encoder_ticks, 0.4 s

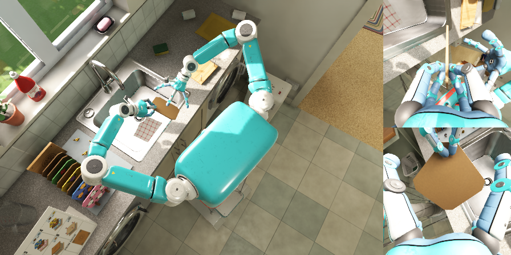R joints 102 60 -101 114 138 -28 108, 408 -48 243, -1 73 -69, 42 -62 -66, 126, tips 0 -92 109, 93 0 110, 0 92 111, -93 0 110. L joints 99 56 -95 102 -38 43 -6, 437 47 255, -10 -69 -72, 70 -56 44, 4, tips 0 9 122, 9 0 122, 0 -9 122, -9 0 122. Torso joints 561. Base. Camera -115 295 1438, 26 -24 -93, -72 -69 -3
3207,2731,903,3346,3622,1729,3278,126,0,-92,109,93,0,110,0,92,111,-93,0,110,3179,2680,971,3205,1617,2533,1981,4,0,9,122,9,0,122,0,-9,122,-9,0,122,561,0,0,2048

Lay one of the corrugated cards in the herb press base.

3202,2629,864,3309,3585,1799,3322,126,0,-92,109,93,0,110,0,94,110,-93,0,110,3179,2680,971,3206,1617,2533,1981,0,0,-6,113,-12,0,108,0,12,108,12,0,108,561,0,0,2048
